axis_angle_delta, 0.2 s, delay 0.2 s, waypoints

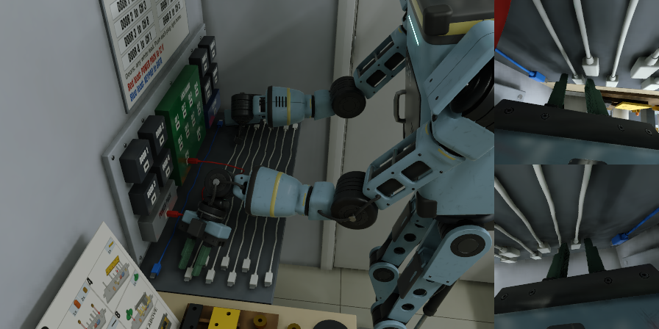R 555 -354 818, 18 -69 -71, 97 25 0, 27. L 559 288 818, 29 64 -71, -91 42 0, 30. Base. Camera 264 961 1630, 17 -79 -59, -98 -17 -5

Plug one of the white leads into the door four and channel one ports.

right position: 0.0 0.0 -0.2; rotation: 0.24 -0.05 0.97 0.2; gripper: 0.0
left position: 0.0 0.0 -0.2; rotation: 0.87 0.14 0.47 0.1; gripper: 0.0
base: 0.0 0.0 0.0
